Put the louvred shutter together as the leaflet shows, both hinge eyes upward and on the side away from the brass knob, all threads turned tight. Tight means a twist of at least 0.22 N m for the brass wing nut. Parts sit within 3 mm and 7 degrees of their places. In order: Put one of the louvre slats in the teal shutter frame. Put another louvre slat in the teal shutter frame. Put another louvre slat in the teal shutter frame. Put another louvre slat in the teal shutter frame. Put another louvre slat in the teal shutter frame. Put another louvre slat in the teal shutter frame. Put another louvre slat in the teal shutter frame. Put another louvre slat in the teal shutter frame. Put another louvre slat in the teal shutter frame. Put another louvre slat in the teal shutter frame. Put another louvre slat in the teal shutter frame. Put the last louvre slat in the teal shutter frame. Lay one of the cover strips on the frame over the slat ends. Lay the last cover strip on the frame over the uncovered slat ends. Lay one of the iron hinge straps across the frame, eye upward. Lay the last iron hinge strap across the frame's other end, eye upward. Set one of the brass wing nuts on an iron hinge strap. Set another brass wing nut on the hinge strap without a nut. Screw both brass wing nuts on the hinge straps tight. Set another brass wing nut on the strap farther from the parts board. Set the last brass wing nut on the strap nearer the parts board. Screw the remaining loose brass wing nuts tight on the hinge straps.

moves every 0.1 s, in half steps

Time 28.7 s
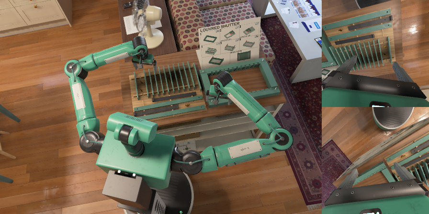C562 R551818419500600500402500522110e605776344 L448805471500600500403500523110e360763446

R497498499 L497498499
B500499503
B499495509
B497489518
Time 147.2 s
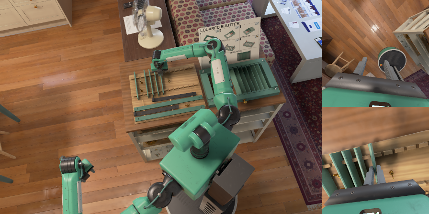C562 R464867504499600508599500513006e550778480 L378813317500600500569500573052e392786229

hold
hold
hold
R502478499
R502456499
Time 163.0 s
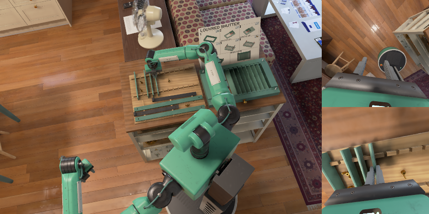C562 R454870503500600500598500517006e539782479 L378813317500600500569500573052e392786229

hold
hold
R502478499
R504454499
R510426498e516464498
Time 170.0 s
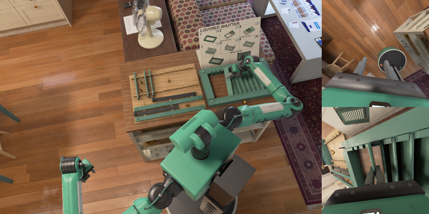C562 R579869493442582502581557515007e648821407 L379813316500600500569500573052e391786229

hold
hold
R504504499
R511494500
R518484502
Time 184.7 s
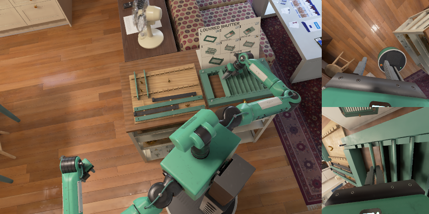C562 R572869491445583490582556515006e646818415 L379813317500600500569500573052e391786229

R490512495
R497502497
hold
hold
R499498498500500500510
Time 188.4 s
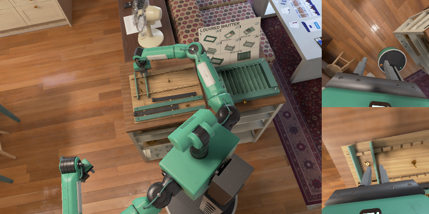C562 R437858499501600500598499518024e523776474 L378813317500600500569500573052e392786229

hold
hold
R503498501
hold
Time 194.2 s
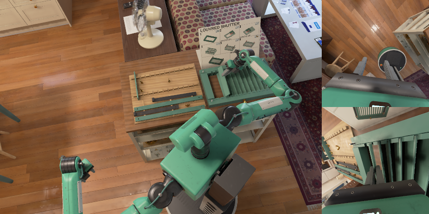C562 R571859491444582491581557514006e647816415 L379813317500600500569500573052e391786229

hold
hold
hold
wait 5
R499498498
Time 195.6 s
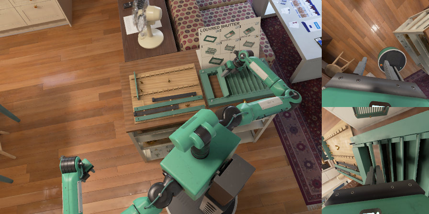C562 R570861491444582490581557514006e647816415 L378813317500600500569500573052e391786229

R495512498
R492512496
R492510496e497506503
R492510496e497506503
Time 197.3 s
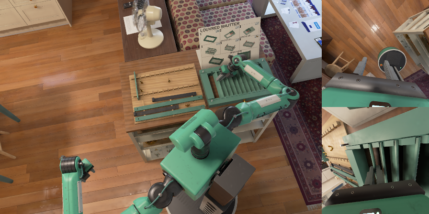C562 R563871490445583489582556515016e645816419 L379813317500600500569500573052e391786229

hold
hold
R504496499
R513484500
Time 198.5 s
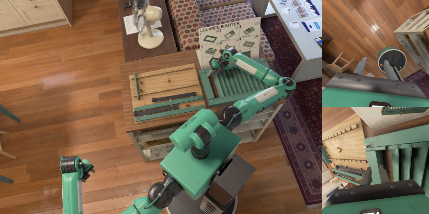C562 R546859492453588491587547516024e641809430 L378813317500600500569500573052e391786229

R380496500503500486500e442442601
R381494502503500486500e427428606
R379494502503500486500
R379496501503500486500
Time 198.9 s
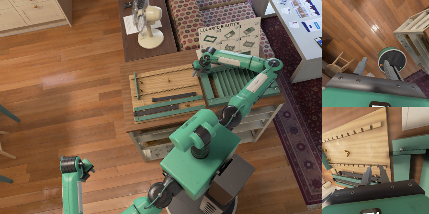C562 R520858493463593493591538517024e626795453 L378813317500600500569500573052e391786229

R379496502503502486500
R380496504504502488500
R381494502502500489500
R383494501501500487500e360448561
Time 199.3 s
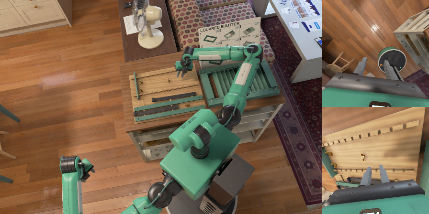C562 R494858494472596494594528517024e600783470 L378813317500600500569500573052e392786229

R379492502503500486500
R380492504504500488500
R379494502504500488500
R382494504503500486500
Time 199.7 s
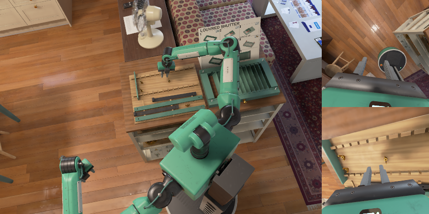C562 R471857495481598496597519517024e569775479 L378813317500600500569500573052e392786229

R382494504503500486500
R381494502504500488500
R379494502504500488500
R380494504504500488500
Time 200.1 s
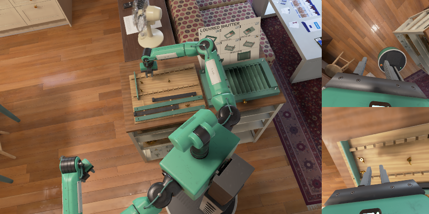C562 R442856495493600498598508518024e538774478 L378813317500600500569500573052e392786229

R382496504504500488500e348516459
R395500505504500488500e360524450
R414504504503500490500e376532448
R445514501
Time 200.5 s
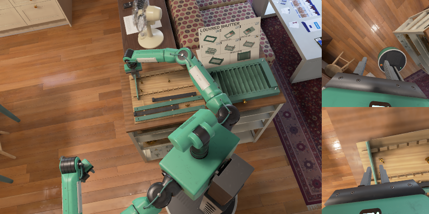C562 R420857496501600499598499518024e509778468 L378813316500600500569500573052e392786229

R474516503502500499500
R495510504
hold
hold
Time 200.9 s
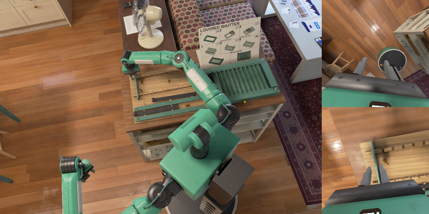C562 R418860496501600500598499518024e504781466 L378813317500600500569500573052e392786229

hold
hold
hold
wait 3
R505498502
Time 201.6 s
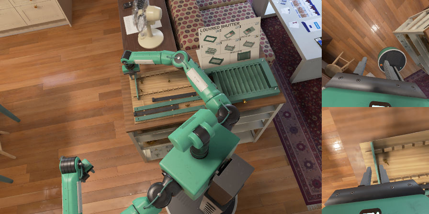C562 R418859496501600500598499518024e504781466 L378813316500600500569500573052e392786228

hold
hold
hold
R504512500
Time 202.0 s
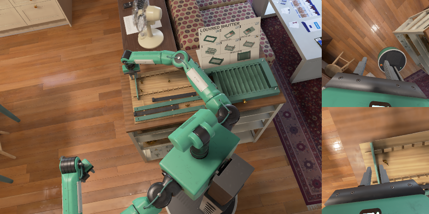C562 R419860496501600500598499518024e504781466 L378813317500600500569500573052e392786229

R504526500
R504536500
R503538501
R503534501
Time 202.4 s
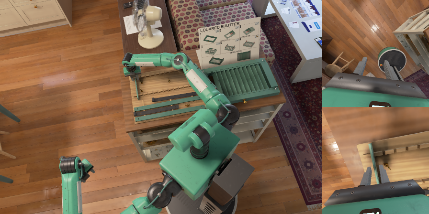C562 R419868497501600500598499518024e503785466 L378813317500600500569500573052e392786229

R502524499
R504512499
R504502499501500502500
hold
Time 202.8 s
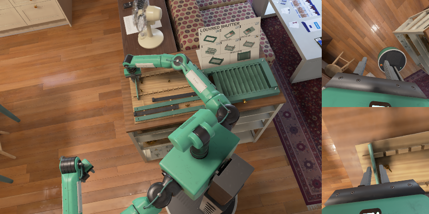C562 R419870497501600500598499518024e503787466 L378813317500600500569500573052e392786228

R502498499500500500476
hold
hold
hold
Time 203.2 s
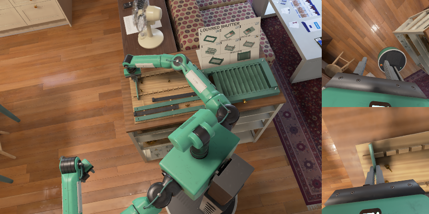C562 R419870497501600500598499518006e503787465 L378813316500600500569500573052e392786228

hold
hold
R504478500
R506454500
R513426500501500502500
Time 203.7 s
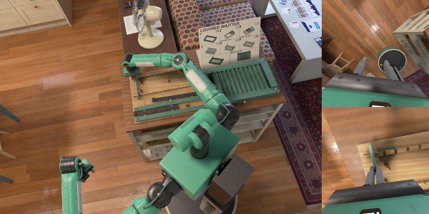C562 R419866497501600500598499518006e504785466 L378813317500600500569500573052e392786228

R523410498499500503500
R549418499498500505500
R578444497498500507500
R606474497498500511500
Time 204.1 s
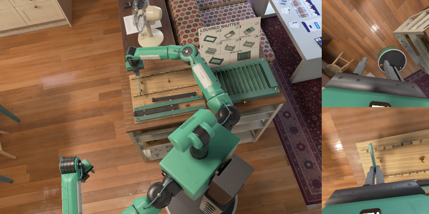C562 R428850496497600500598503518006e518773472 L378813316500600500569500573052e392786229

R620492496497500514500e641476539
R626504494495500515500
R628506493495500515500
R628506493496500512500
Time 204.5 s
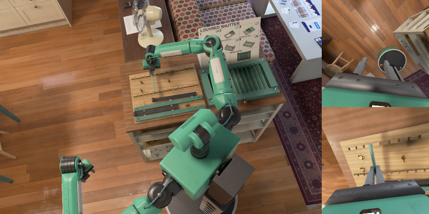C562 R453850495486599498597514518006e550770479 L378813317500600500569500573052e392786228

R628504495497500514500
R628504495497500514500
R628504493497500514500e643528476
R626504494497500514500
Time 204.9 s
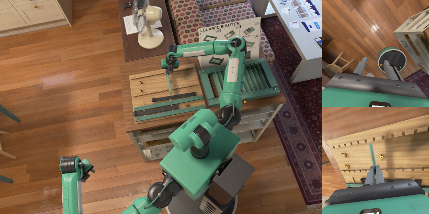C562 R480851494476597497595524517006e582775476 L378813317500600500569500573052e392786229

R626504494497500514500
R624504494496500512500
R624504494497500514500
R624502494497500514500
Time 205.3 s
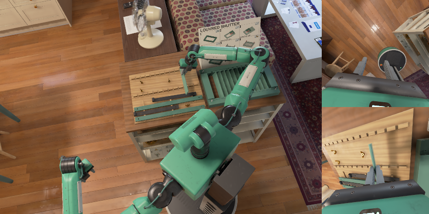C562 R506852493466594495592535516006e612786464 L378813317500600500569500573052e392786229

R624502494497500514500
R623502492497500514500e597568404
R623504492497498514500e582572401
R622504495497498514500
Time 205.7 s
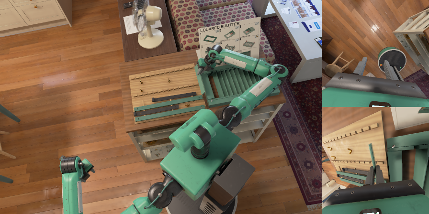C562 R533852492456589493588545516006e634801443 L379813317500600500569500573052e392786229

R622502495497500514500
R619504494497500514500e546550406
R609508494498500511500e535544416
R581520495497500510500e521532441
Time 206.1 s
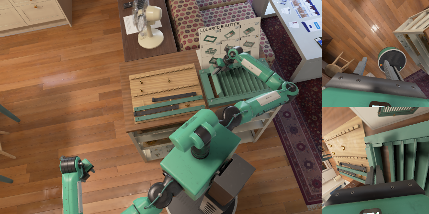C562 R558854491447584491583554515006e644812422 L379813317500600500569500573052e392786229

R549530494498500507500
R518530496500500504500
R499526496
R494514496
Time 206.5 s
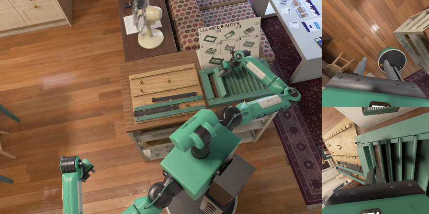C562 R564860490444582490581557514006e646815418 L378813317500600500569500573052e391786229

hold
hold
hold
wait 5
R499498496
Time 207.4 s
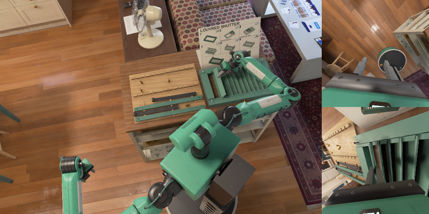C562 R563861490444582490581557514006e646815418 L378813317500600500569500573052e391786229

hold
hold
hold
R496506500
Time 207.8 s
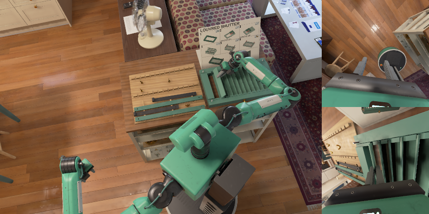C562 R563861490444582490581557514006e646815418 L378813317500600500569500573052e391786229

R491510499
R490512497
R492510496e496504506
R492510496e496504506
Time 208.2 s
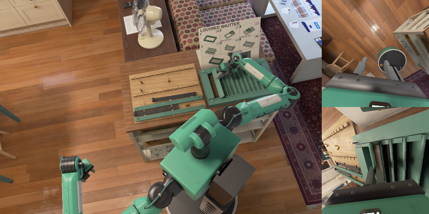C562 R561864490444582490581557514006e645815419 L378813317500600500569500573052e391786229

R490512497e496502508
R485520495e495500510
R481526494e494500513
R481526494500500500500e494498513
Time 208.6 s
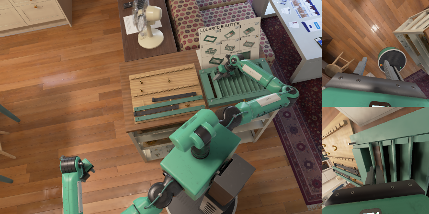C562 R558869489444583490581556515006e645815420 L379813317500600500569500573052e391786229

R483522496e494500513
R490512495
hold
hold
hold
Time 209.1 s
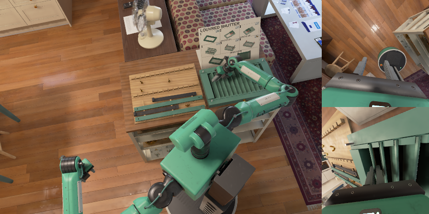C562 R556871489444583490581556515006e644815422 L379813317500600500569500573052e391786229

R499498498500500500510
R499498498500500500506
hold
hold
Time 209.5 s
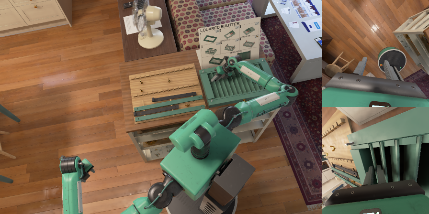C562 R556871489445583490581556515012e644815422 L378813317500600500569500573052e391786229

R508490499
R518474502
R525458499502496499527
R526446495504492499500e504502488
